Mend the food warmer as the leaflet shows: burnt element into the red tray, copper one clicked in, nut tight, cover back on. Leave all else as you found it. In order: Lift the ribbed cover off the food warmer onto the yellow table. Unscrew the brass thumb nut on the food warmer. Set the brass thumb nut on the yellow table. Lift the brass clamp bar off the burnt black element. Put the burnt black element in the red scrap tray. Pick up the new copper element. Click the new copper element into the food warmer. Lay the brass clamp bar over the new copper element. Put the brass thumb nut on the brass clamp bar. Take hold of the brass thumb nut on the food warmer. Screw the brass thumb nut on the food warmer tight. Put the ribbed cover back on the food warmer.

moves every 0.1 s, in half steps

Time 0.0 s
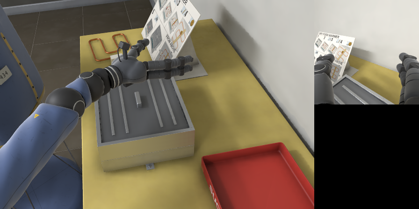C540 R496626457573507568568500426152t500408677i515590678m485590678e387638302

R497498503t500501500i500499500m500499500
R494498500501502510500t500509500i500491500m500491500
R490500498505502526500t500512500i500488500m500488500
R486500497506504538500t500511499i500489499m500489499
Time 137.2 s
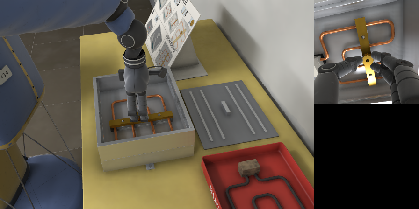C540 R477663434500600500487500401019t500479676i515520678m485521677e409542354

R500496503500592500500t500516494i500486495m500488496e509518489
R500496500500594500500t500519492i500484494m500486495
R500498500500596500500t500521491i500482493m500484494e509518489
R500498500500596500500t500523489i500480492m500482493
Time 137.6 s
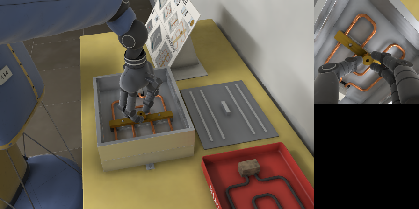C540 R477663434500600500425500434018t500479676i515519678m485520677e411545352

R500496500499596499500
R500496500500594500500e507516490
R500498500500596500500
R500496500500596500500
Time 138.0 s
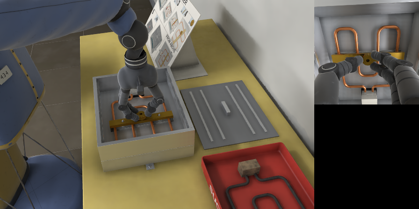C540 R478663434500600500400500500017t500480675i515519678m485520677e412548350

R499496499500596500500e506518489
R499496499500596500500
R499496501500594500500e506514492
R499496501500594500500
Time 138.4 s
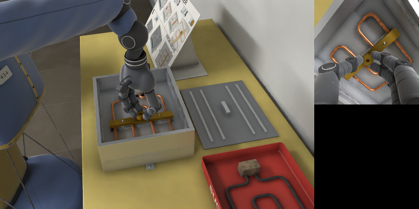C540 R478663433500600500425500567017t500480675i515519678m485520677e414552348

R499496501499596499500
R497496500499596499500e504516490
R497496500500596500500
R497496503500596500500e504514490
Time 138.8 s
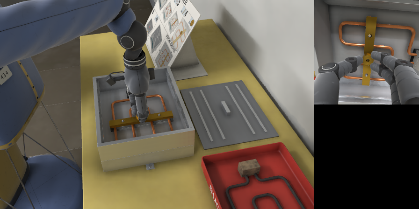C540 R477663433500600500489500599017t500480675i515519678m485520677e415555346

R497496503500596500500
R497496503500596500500e503512492
R497496503500592500500e496500496
R500498503500584500500e483468511
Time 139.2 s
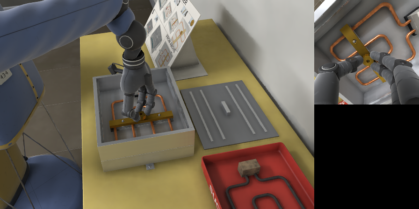C540 R476663433500600500556500583016t500481675i515516677m485522678e415556346

R503498500501566499500t500521491i500485493m500479491e476456518
R504498499500536497500
R504500496
Ri500489496m500477491
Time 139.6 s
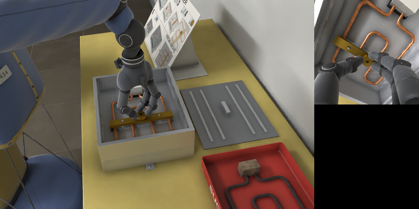C540 R476663434500600500578500563014t500481675i515513676m485522678e412550349

Rt500522490i500488494m500480492
Rt500513495i500492497m500488496
R504500496t500502499i500499499m500498499
Rt500498500i500501500m500501500
Rt500497500i500503500m500502500
Rt500497500i500504500m500503500
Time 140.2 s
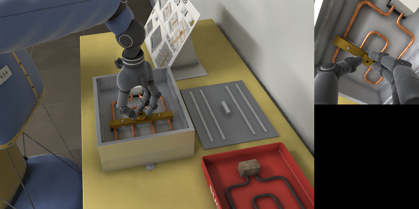C540 R476662434500600500578500563019t500479675i515515676m485524678e412550348

Rt500494501i500510501m500506500
Rt500492501i500512502m500504500
R497498500t500492501i500513502
R497492503t500498501i500507502m500499500
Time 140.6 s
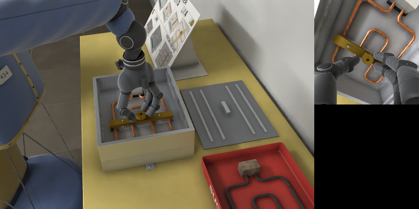C540 R477663433500600500578499562036t500470676i515528677m485529678e412550348

R499472504i500500501e491486505
R501452504500496500500i500497500e484476510
R510434507500486500500
R522428512499474501500
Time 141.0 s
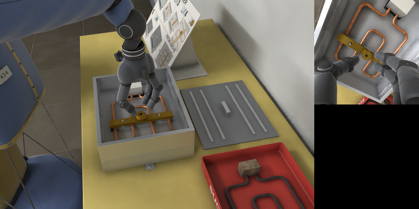C540 R478654433501600500575499566035t500471676i515528678m485528678e409545350

R541440516499456501500
R556458524500440500500e516472551
R563478525500430500500e524476557
R566490528499426499500e531482559
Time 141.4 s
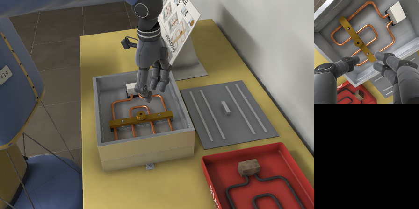C540 R489644437499600501542500591034t500471676i515528678m485528678e412538361

R569496528499426499500e534488559
R567498527499426499500e534490559
R567498527500424497500e533492560
R569498528500424497500e531492564
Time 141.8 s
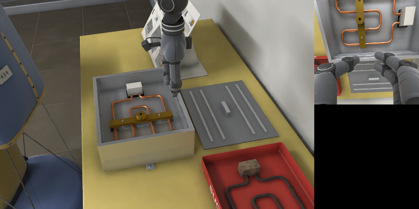C540 R505644443499600500486500599034t500471676i515528678m485528678e419535375

R569498528500426497500e531494567
R569498528500426497500e531494570
R566498528499424499500
R566498528500424497500
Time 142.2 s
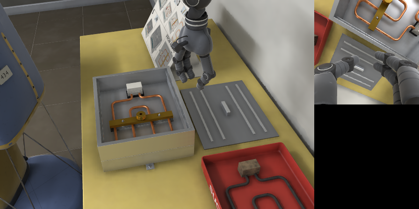C540 R520644448499600500434500575034t500471676i515528678m485528678e426533392

R567498527500426497500
R569498525500426497500e530502580
R567502527500426497500e537516570
R562510527500430497500e544532557
